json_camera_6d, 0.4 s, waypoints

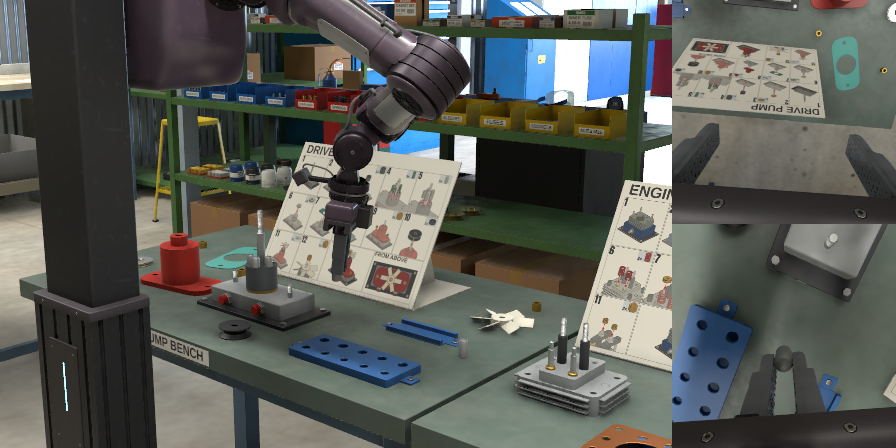R 6 72 1644, -11 96 26, 25 -23 94, 14. L -44 -430 1912, 1 97 23, -74 -15 66, 110. Base. Camera 574, -1 -97 -23
{"right": {"position": [0.006, 0.072, 1.644], "rotation": [-0.961, -0.171, 0.218, 0.254, -0.230, 0.939], "gripper": 0.014}, "left": {"position": [-0.044, -0.430, 1.912], "rotation": [-0.677, 0.175, -0.715, -0.736, -0.152, 0.660], "gripper": 0.110}, "base": [0.000, 0.000, 0.000]}

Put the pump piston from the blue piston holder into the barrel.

{"right": {"position": [-0.056, 0.034, 1.739], "rotation": [-0.977, -0.072, -0.202, -0.181, -0.227, 0.957], "gripper": 0.010}, "left": {"position": [-0.044, -0.429, 1.913], "rotation": [-0.677, 0.174, -0.715, -0.736, -0.150, 0.660], "gripper": 0.110}, "base": [0.000, 0.000, 0.000]}
